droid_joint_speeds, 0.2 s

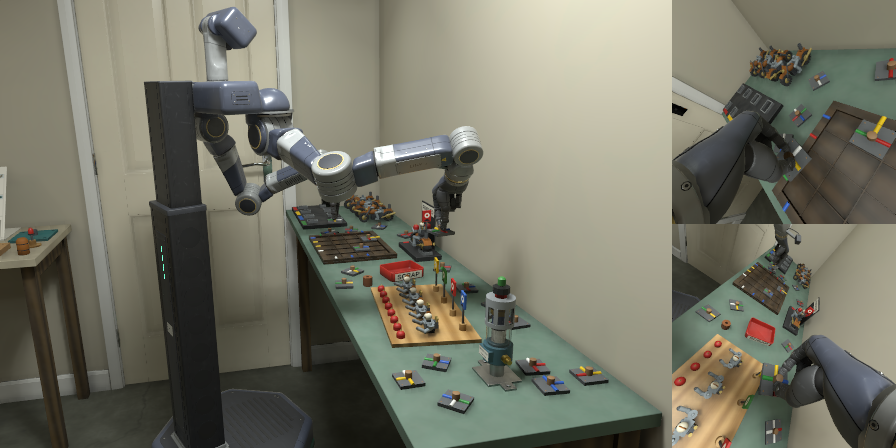R joints 87 77 -65 52 101 -105 -92, 358 -574 212, -1 0 -100, 50 87 0, 3, tips 15 34 124, 16 58 125, 7 44 65, -10 42 58, -22 42 52. L joints 2 30 -45 92 -15 -108 76, 489 80 92, 0 -2 -100, -75 -66 2, 2, tips 15 -33 125, 16 -57 126, 7 -45 64, -10 -42 58, -22 -41 52. Torso joints 612. Base. Camera -625 -1510 566, 56 79 -25, 81 -58 -2

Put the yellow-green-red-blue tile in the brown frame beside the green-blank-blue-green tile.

[0.00, 0.00, 0.00, 0.01, 0.00, 0.00, 0.01, 1.00, 0.000, 0.000, 0.000, 0.000, 0.000, 0.000, 0.000, 0.000, 0.000, 0.000, 0.000, 0.000, 0.000, 0.000, 0.000, -0.30, -0.10, 0.04, -0.42, -0.11, 0.10, 0.66, 1.00, 0.000, 0.000, 0.000, 0.000, 0.000, 0.000, 0.000, 0.000, 0.000, 0.000, 0.000, 0.000, 0.000, 0.000, 0.000, 0.000, 0.000, 0.000, 0.00]
